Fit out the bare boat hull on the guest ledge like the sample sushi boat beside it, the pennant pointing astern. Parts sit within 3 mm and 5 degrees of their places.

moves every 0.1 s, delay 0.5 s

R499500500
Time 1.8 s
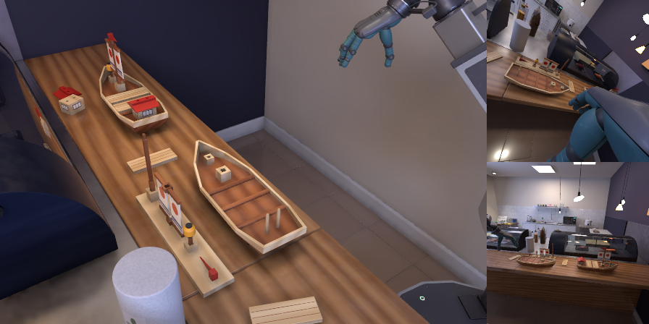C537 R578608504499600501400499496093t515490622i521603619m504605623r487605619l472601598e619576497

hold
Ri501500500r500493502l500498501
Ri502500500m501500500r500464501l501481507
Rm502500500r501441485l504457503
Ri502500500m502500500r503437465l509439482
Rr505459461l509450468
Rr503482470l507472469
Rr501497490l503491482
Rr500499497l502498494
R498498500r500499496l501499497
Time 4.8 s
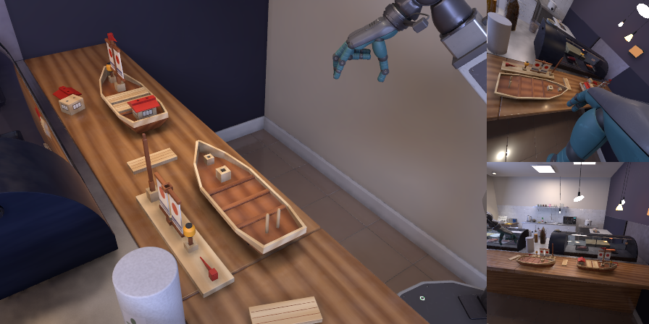C537 R567608481500600500403500522088t515496622i524599620m506599623r491531579l482532571e611575471

R478523453499515500500
R478524453499515500500
R479524453500515500500
R479524454500515500500
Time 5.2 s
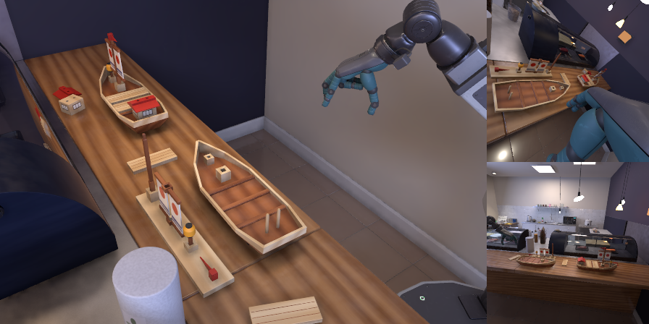C537 R558617460501600501410500544088t515496622i524598621m506599623r491531579l482532571e603583449

R479526454499515500500
R479527455499515500500
R480527456499515500500
R480528456500515500500
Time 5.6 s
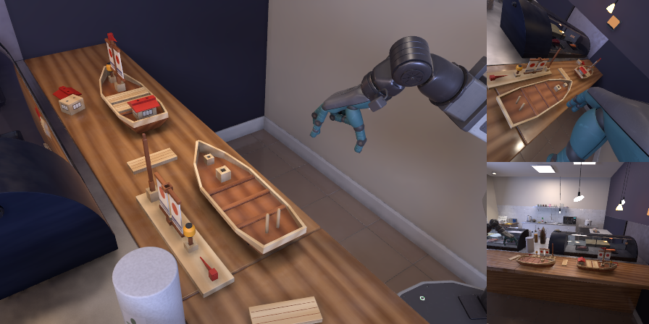C537 R548627440500600501423500564088t515496622i524598621m506599623r491531579l482532571e593590428

R480529458500514500500
R480531459499513500500
R482533460499513500500
R483535461499513500500
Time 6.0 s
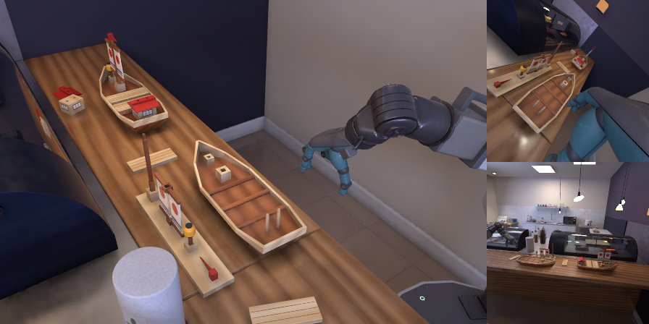C537 R539637420500600501439500579088t515496622i524598621m506599623r491531579l482532571e581598407

R483538463499512500500
R484541467499511500500
R487544473500509500500
R491543480500507500500
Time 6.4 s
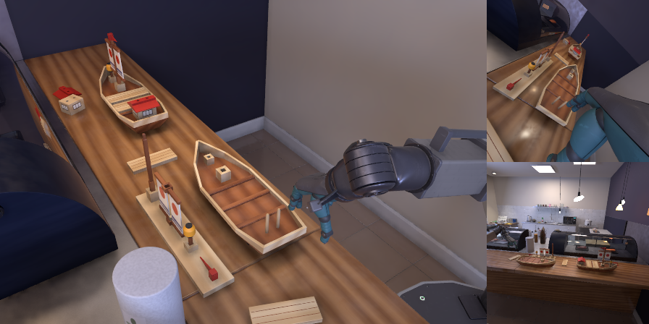C537 R531650402500600501457499590088t515496622i524598621m506599623r491531579l482532571e567608388

R494536488499504500500
R497525495499502500500
R499512499
R500504500
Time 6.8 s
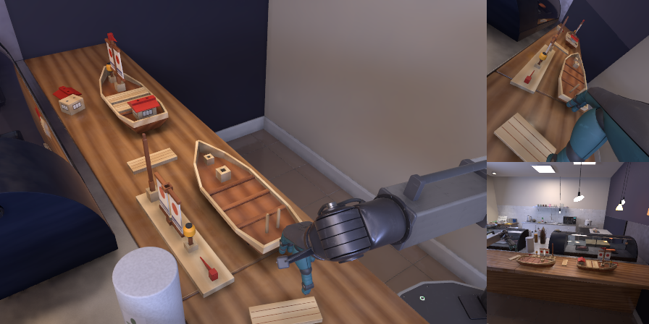C537 R523666385500600500475500597088t515496622i524598621m506599623r491531579l482532571e556621371

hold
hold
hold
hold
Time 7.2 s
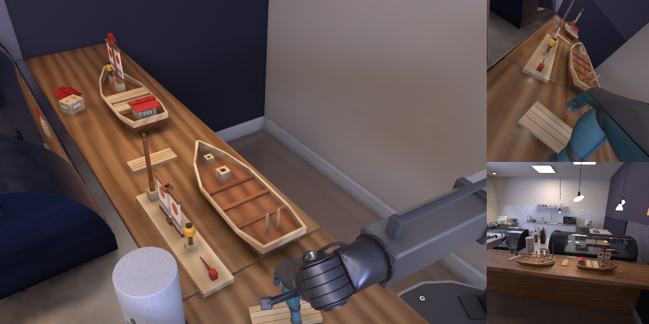C537 R521682379500600500482500598088t515496622i524598621m506599623r491531579l482532571e551634365

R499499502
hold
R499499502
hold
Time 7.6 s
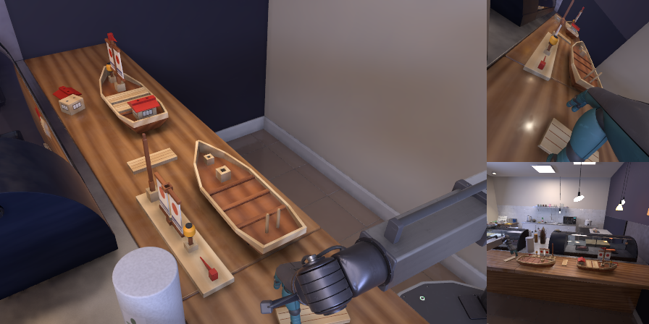C537 R521683379500600500482500598088t515496622i524598621m506599623r491531579l482532571e551635365

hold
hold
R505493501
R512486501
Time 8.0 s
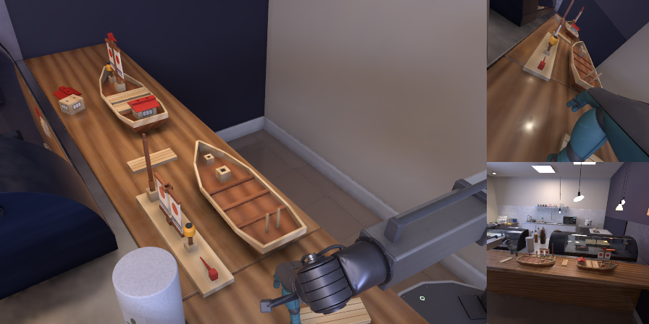C537 R521682379500600500482500598088t515496622i524598621m506599623r491531579l482532571e551635365

R526485501
R538490501500499499500
R544497501
R542505501500499500500
R530511502
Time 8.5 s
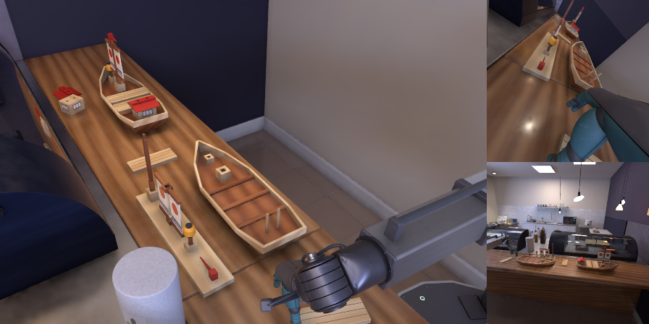C537 R521681379500600500482500598088t515496622i524598621m506599623r491531579l482532571e552634365

R517513501
R506509501500500499500
hold
hold
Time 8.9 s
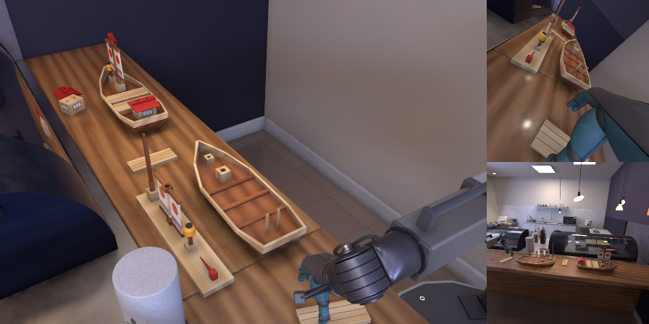C537 R536677379500600500481500598088t515496622i524598621m506599623r491531579l482532571e566631366

hold
R499501501t500503500i500497501m500497500
R499503501t500507500i500495501m500495500
R499505501t500510500
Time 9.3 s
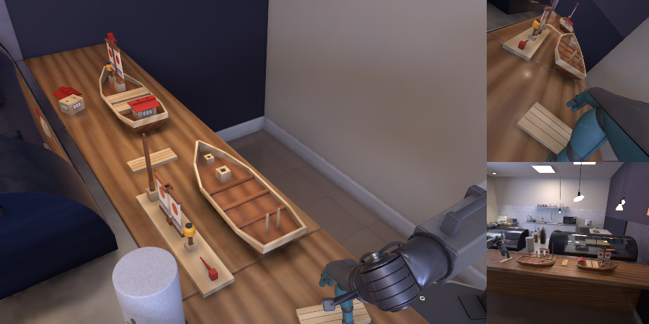C537 R545682379500600500480500598088t515496622i524598621m506599623r491531579l482532571e575634367

R499505501t500505500i500496501m500495500
R498505501t500503500i500497501m500495500
R498505501t500499500i500495501m500499500
R499505501t500506500i500492501m500497500r500499497l500500499
R499505501t500499500i500499500m500499500r500500499l500500501
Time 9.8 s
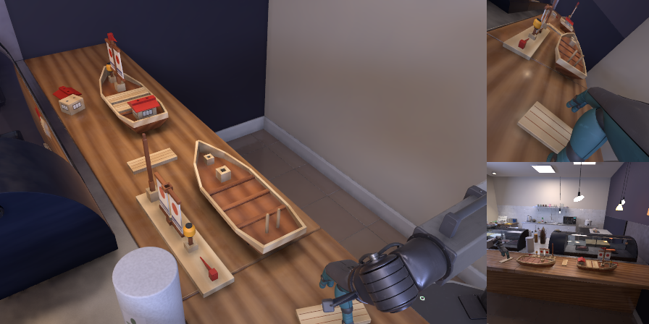C537 R545682379500600500480500598083t515498622i524596621m506596623r491531579l482532571e574635367

R499505501t500501500i500499500l500500501
R499506501t500511500i499496501m500493500r500499497l501500499
R499506501t500501500i500501500m500499500r500500499l500500501
R499505501
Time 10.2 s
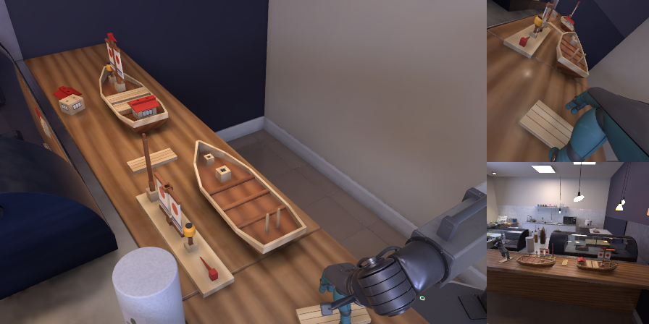C537 R544685379500600500480500598072t515504622i524591623m506591623r491531579l482532571e574637367

R499504501l500500501
R500504501
R499504501
R499504501
